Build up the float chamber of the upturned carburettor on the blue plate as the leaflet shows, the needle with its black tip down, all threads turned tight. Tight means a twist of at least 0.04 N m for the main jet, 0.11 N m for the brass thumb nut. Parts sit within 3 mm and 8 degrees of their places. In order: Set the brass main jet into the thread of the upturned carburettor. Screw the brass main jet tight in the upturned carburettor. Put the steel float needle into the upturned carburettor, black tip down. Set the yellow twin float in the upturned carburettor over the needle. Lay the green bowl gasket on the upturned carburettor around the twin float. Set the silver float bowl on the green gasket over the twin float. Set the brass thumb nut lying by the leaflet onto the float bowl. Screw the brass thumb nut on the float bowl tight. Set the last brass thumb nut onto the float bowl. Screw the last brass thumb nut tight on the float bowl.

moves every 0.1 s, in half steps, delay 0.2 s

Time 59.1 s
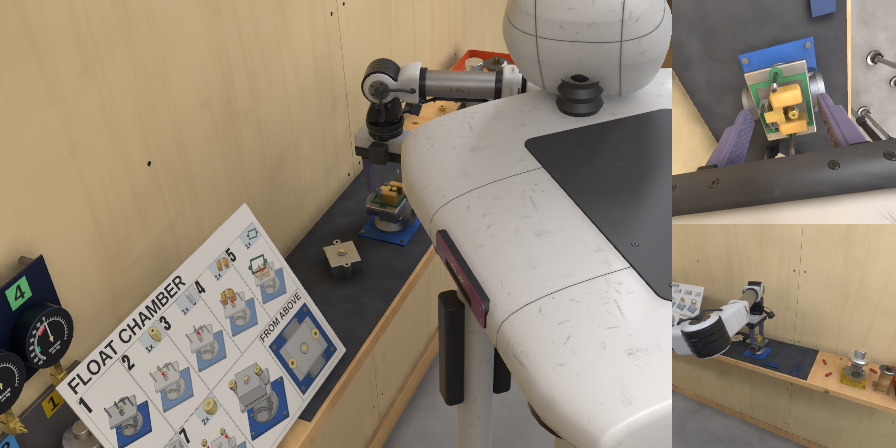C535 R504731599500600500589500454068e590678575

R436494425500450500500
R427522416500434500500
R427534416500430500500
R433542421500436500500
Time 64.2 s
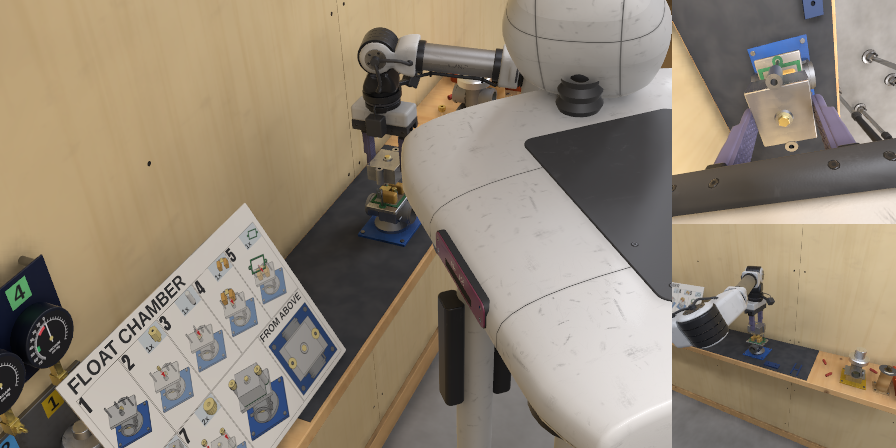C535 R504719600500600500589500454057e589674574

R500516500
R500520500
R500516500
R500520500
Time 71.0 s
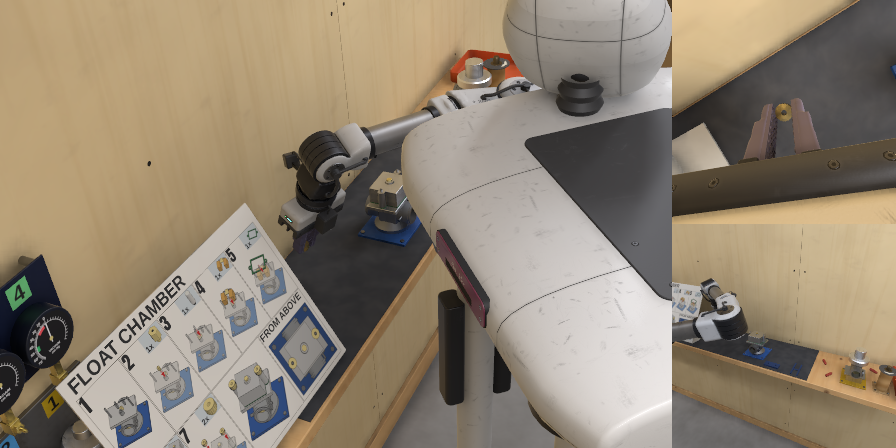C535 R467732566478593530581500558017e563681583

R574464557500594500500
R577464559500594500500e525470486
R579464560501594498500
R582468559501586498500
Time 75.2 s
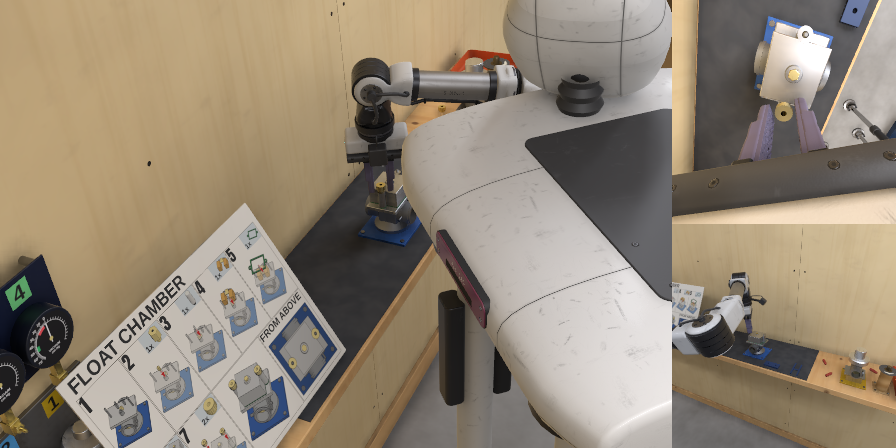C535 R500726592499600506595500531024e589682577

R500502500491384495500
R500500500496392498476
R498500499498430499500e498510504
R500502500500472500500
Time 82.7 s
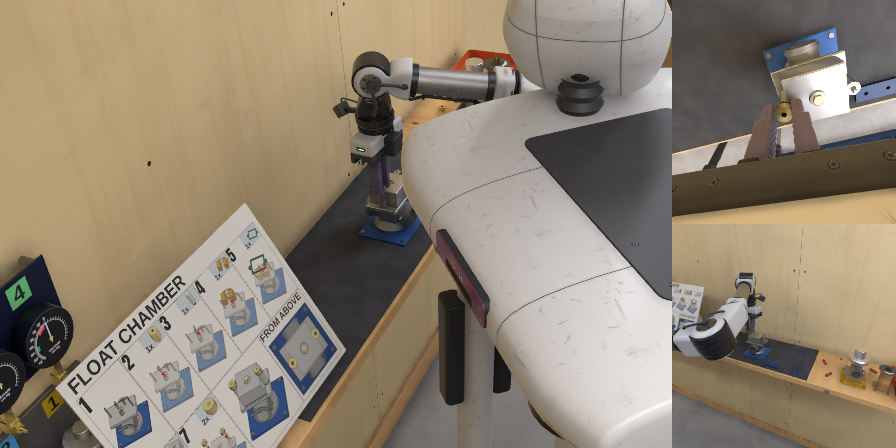C535 R500726592500600500569500572017e587682577

R500500500500628500500
R500500500500628500500e501456485
R500500500500628500500
R500500500500628500500e498472490
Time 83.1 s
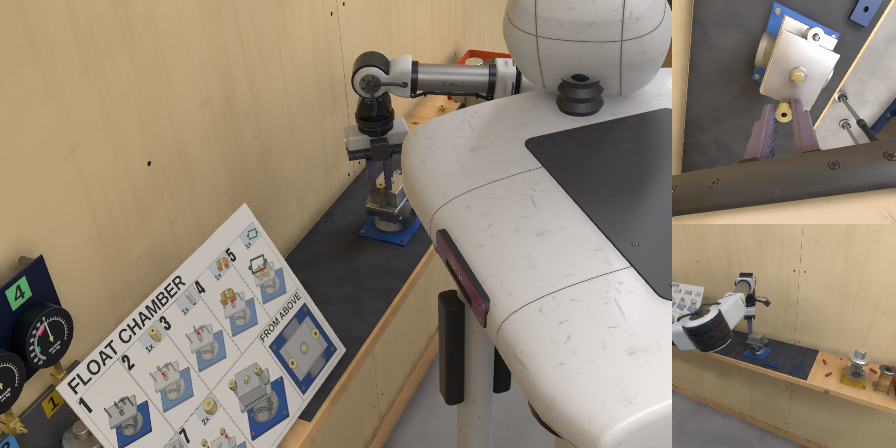C535 R500726592500600500600500491017e588675575

R500498500500628500500e499492497
R500498500500628500500e497500501
R500498500501628498500e499502502
R500498500501628498500e498494499
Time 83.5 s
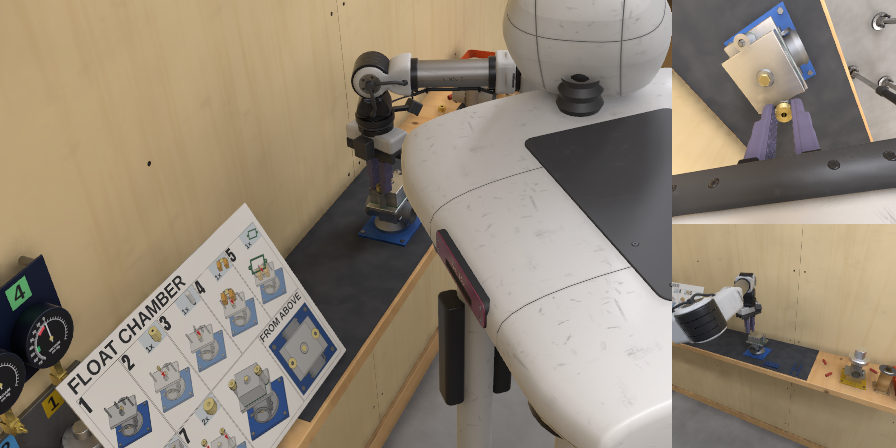C535 R500726592500600500555500416017e588672573

R500498500500628500500e499504502
R499498502500628500500
R499498502500628500500e500502500
R499498502503628499500e498496499
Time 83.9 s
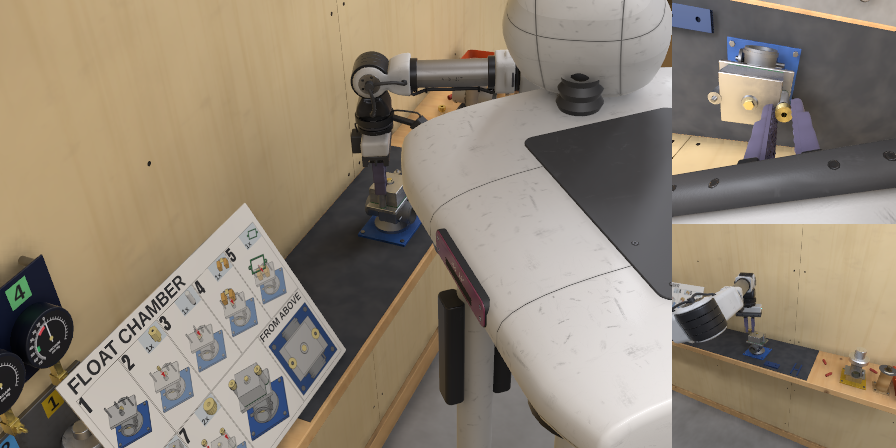C535 R500726592500600500469500405017e588671573

R499498502503628499500e500510504
R499498502502628501500
R499498502500628500500e500500500
R499498502500628500500e500500500
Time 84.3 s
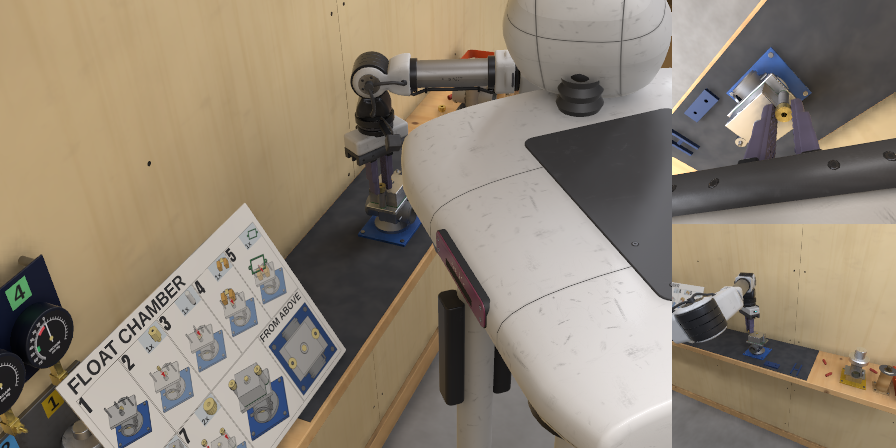C535 R500726591500600500406500465017e588671573

R499498502500628500500e498498499
R499498502501628498500e500498500
R499498502501628498500
R499498502501628498500e497470489
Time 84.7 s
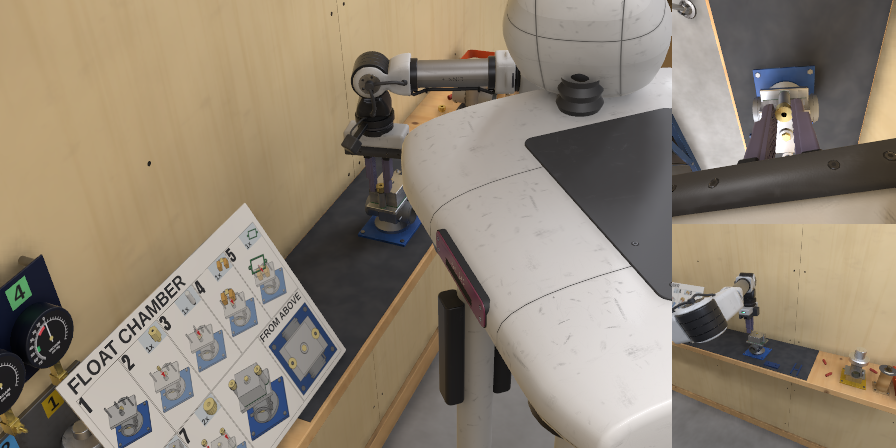C535 R500727591500600500414500551017e588671573

R499498502502620501510e499474488
R499498502502580501507
hold
R500498500
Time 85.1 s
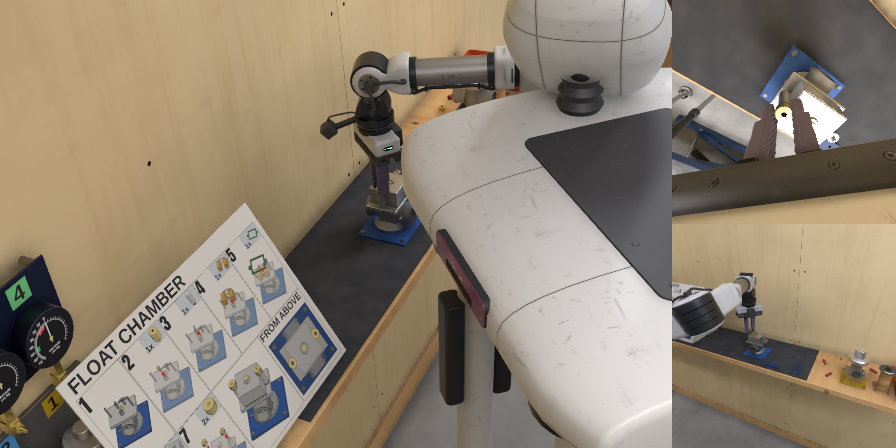C535 R500727591500600500482500598017e588667572

R501500498500492500500e500510504
R501500498500450500500
R500502500498404499500
R500502500500376500500
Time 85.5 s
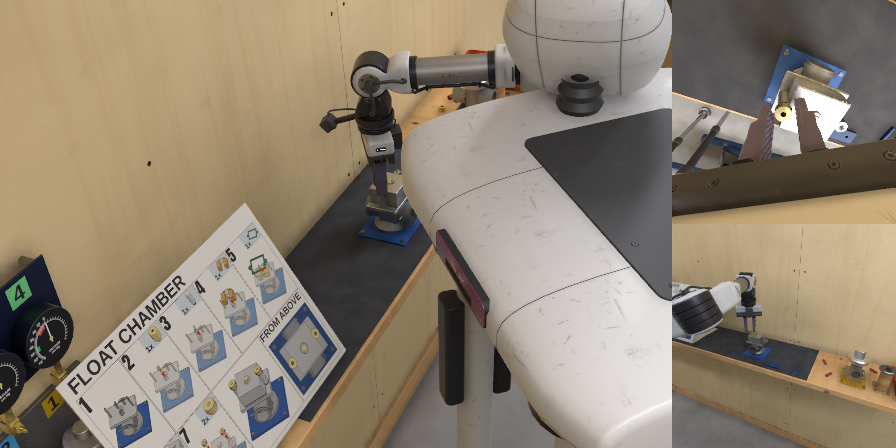C535 R500726592500600500484500599024e588669572

R500500500500372500500
R502500501500372500500
R500500500500372500500
R500502500500372500500e497544514
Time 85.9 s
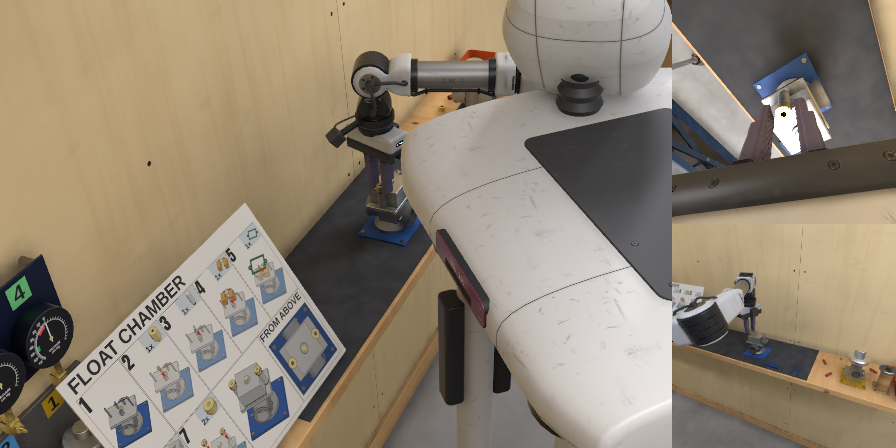C535 R500726592500600500416500554024e588676575

R500500500500372500500e497530510
R500500500500372500500e499504502
R500500500500372500500
R501500498500370500500e500502500
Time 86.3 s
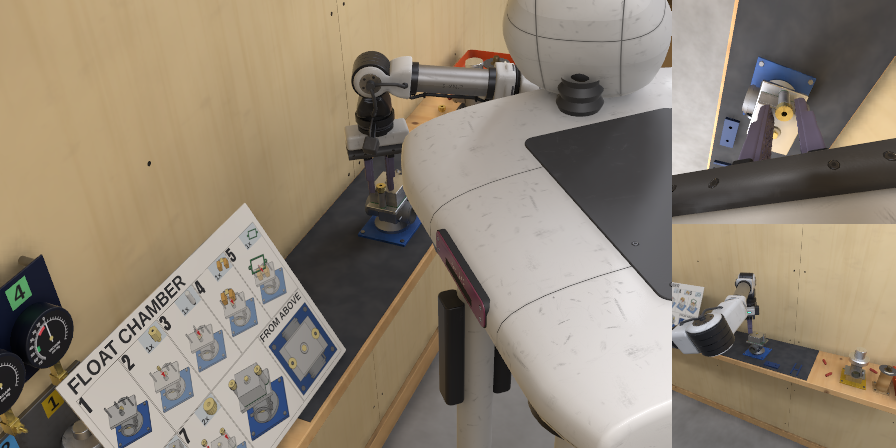C535 R500726592500600500405500467024e588681577

R500502500500370500500e501496498
R500500500500372500500
R498498499499372502500e501494498
R500500500497372501500
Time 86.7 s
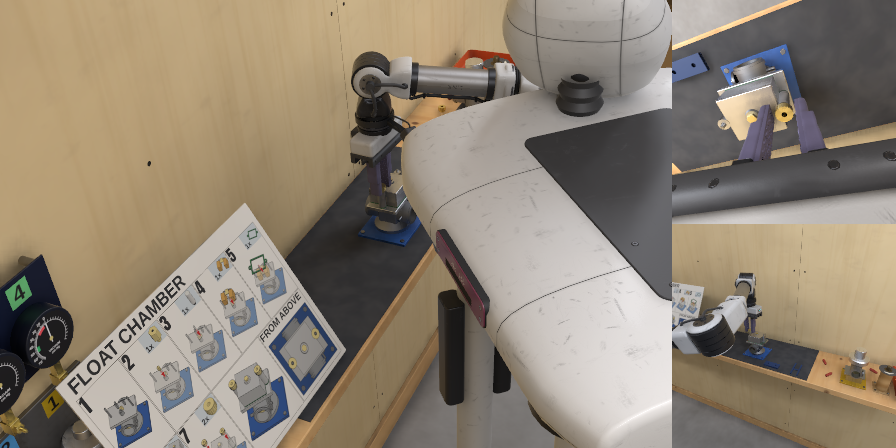C535 R500726592500600501467501405024e587682577

R502500501500372500500e499506502
R498500499500372500500e501494498
R500500500500372500500
R500500500500372500500e500500500
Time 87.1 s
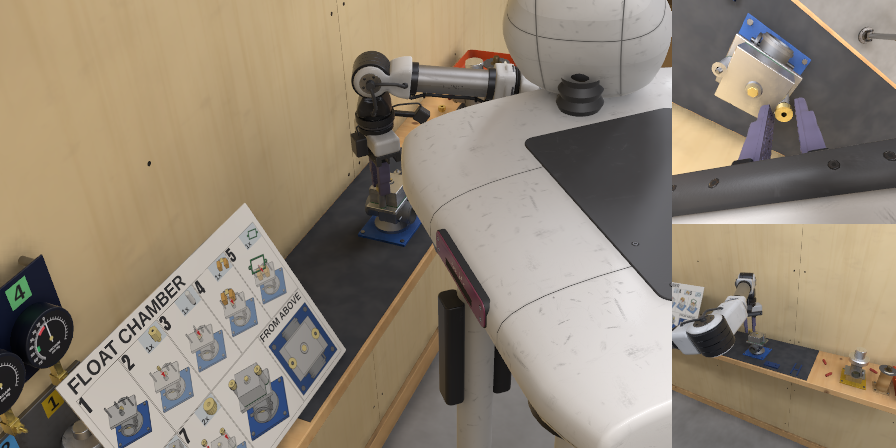C535 R500726592500600500554500416024e587682577

R500502500497372501500e501496498
R500500500500372500500
R500498500500372500500e500500500
R500500500500372500500e498494499
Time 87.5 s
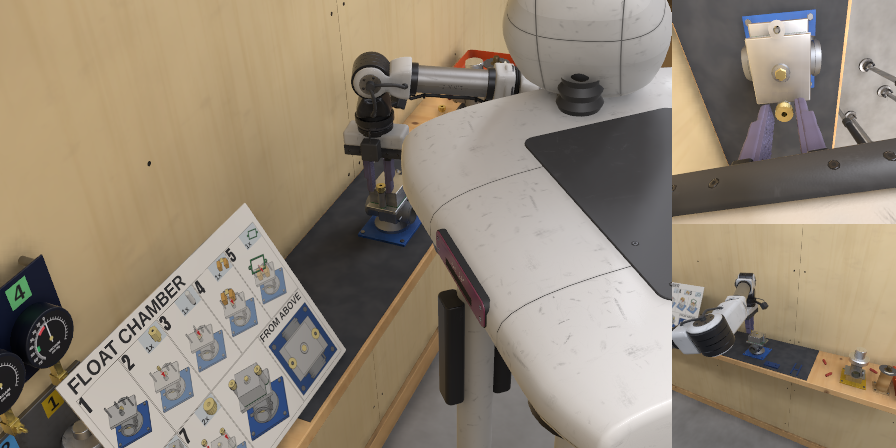C535 R500726592500600500599500489024e588682577

R502500501500372500500
R500500500500372500500
R500500500498380499476
R500502500498422499500
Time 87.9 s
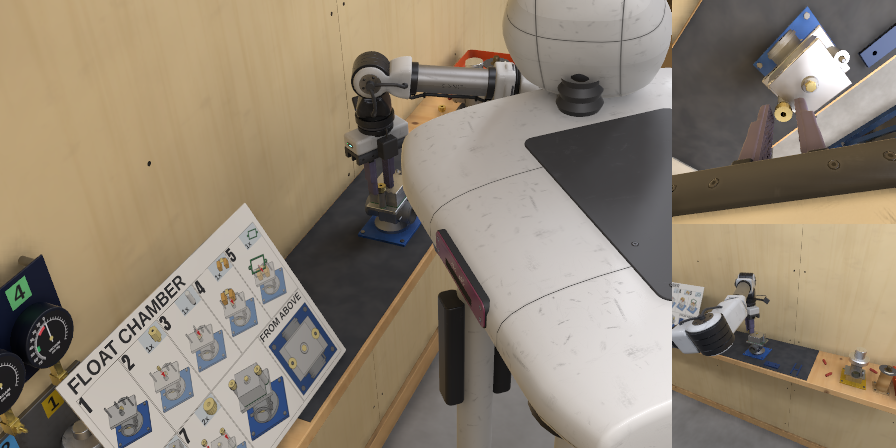C535 R500726592500600500570500571024e587684577

R500500500500468500500
R500500500500494500500
hold
hold
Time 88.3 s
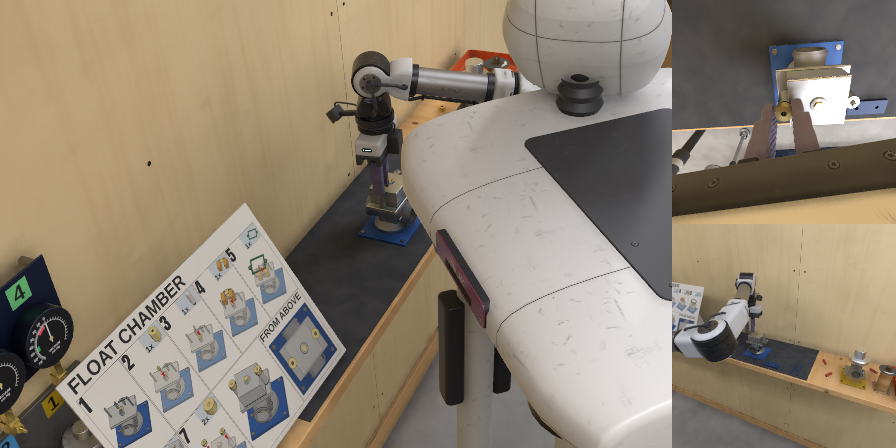C535 R500726592500600500531500595017e587686578

R500500500500550500500
R500500500500600500500
R500500500502626501500
R500500500503628499500
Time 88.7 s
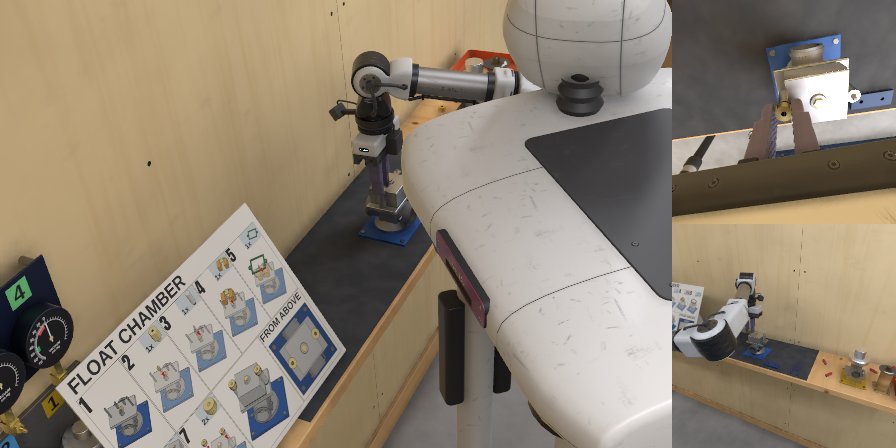C535 R500726592500600500560500580017e587684578

R499500502501628498500
R499500502500628500500
R499500502500628500500
R499500502502630501500
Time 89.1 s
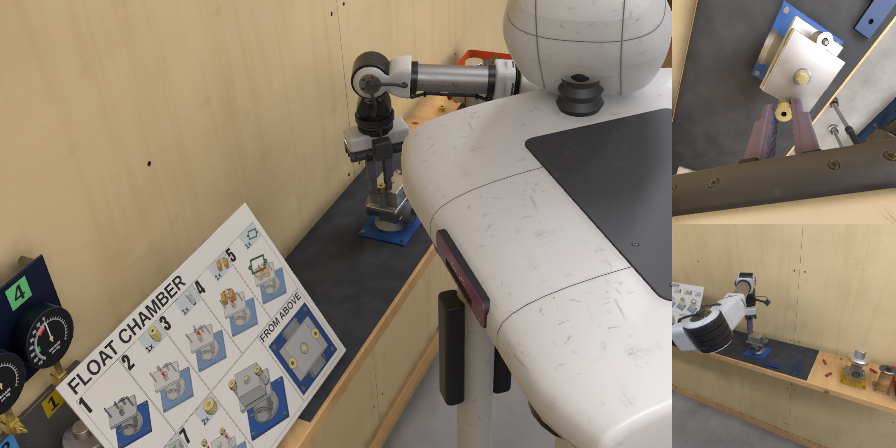C535 R500726591500600500600500503017e588677576

R499498502503630499500e499468488
R499498502501628498500e500486496
R499498502500628500500
R500498500500628500500e500500500
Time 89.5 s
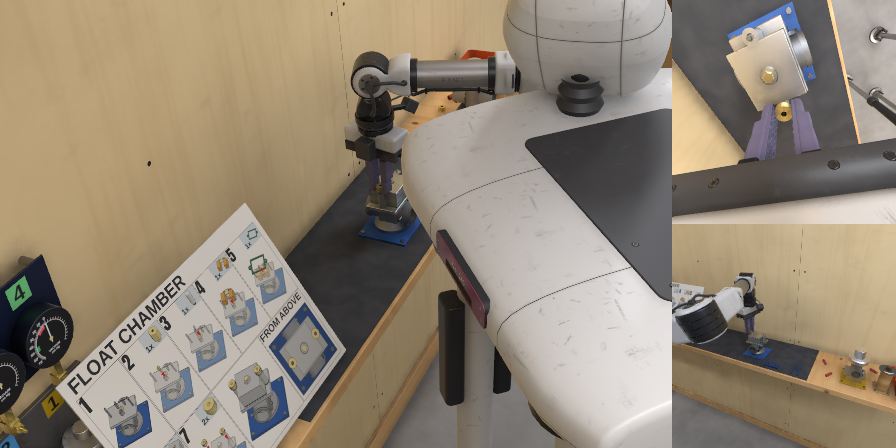C535 R500726591500600500564500424017e588672574

R500498500502628501500e501498498
R500498500502628501500e501510503
R500498500501628498500
R500498500500628500500e499504502
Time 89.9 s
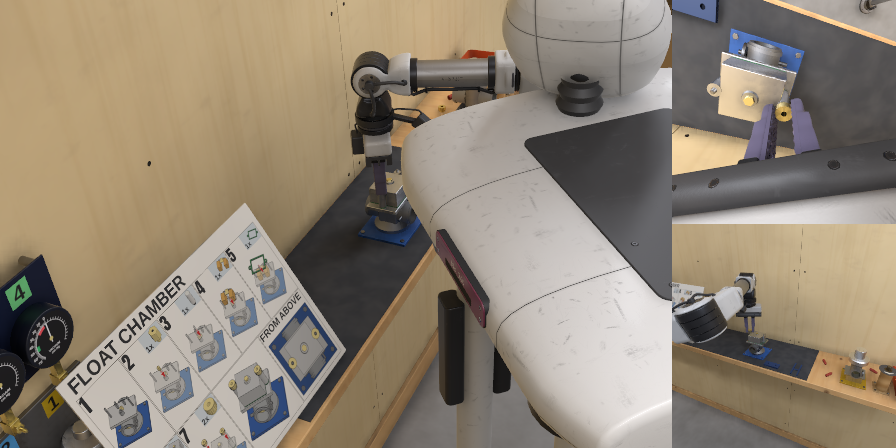C535 R500726592500600500480500402017e588671573

R500498500500628500500e500498500
R500498500500628500500e500512504
R500498500501628498500e498496499
R500498500501630498500e499502502
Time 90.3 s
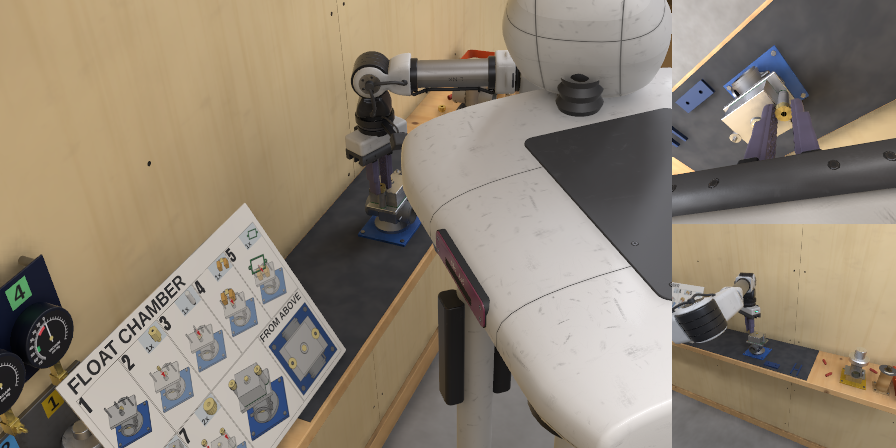C535 R500727592500600500407500464017e588672574

R500498500500630500500e498496499
R500498500500628500500e499494497
R500498500500628500500e498498499
R500498500500628500500
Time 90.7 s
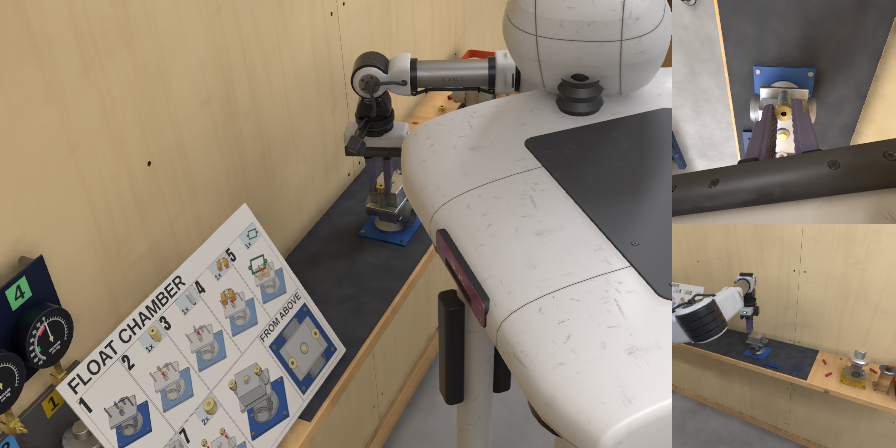C535 R500727592500600500409500541017e588671573

R500498500500628500500e497472489
R499498502501620498510
R499498502501578498507
R499498502500532500500
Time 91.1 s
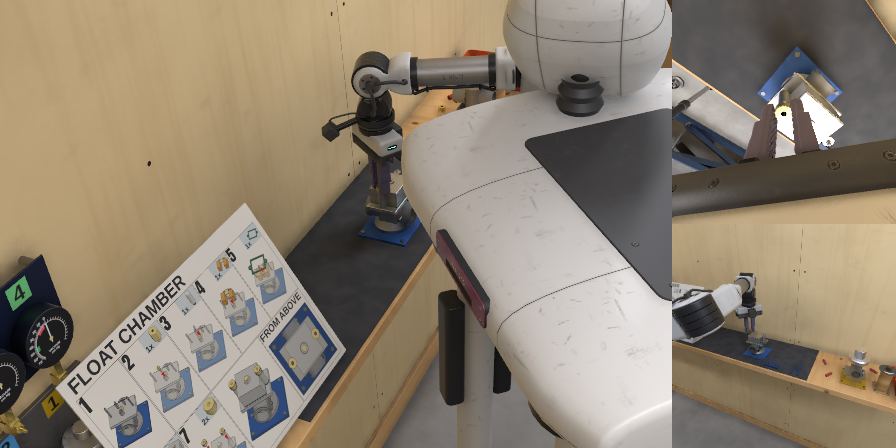C535 R500727592500600500482500598017e588667571

hold
R500498500500500500500
hold
R500500500500492500500
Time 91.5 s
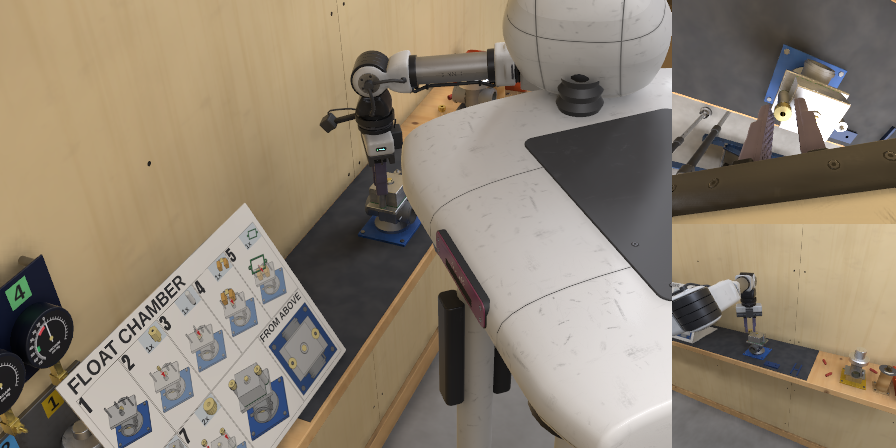C535 R500726592500600500488500599024e587665571

R500500500500450500500
R500500500500404500500
R500502500500378500500e503548520
R500502500500372500500
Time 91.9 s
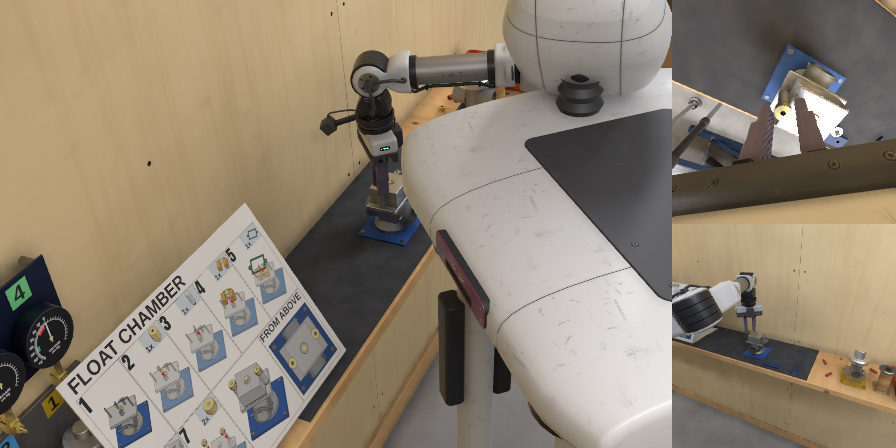C535 R500726592500600500447500585024e588668572

R500502500500370500500
R501500498500372500500
R501500498500372500500
R500500500500372500500
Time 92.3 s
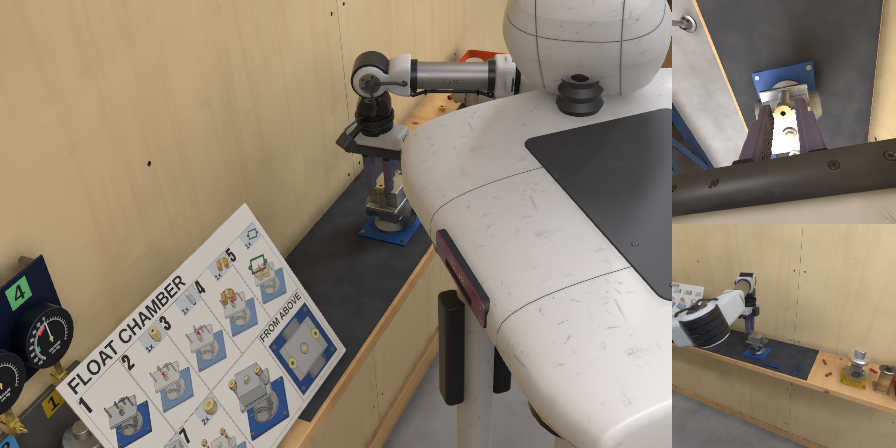C535 R500726592500600500403500522024e588677575

R500500500500372500500
R500500500500372500500e499506502
R500500500500372500500
R500500500500372500500e501494498
